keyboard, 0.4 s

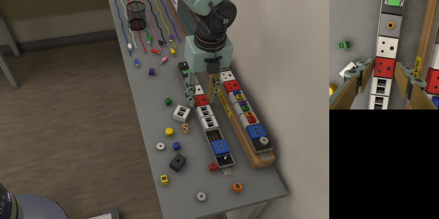R 132 768 663, 1 100 0, 97 0 25, 53. Base. Camera 817, 1 78 62, 100 -1 0

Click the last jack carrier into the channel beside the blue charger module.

> a11 r16 s8 e6
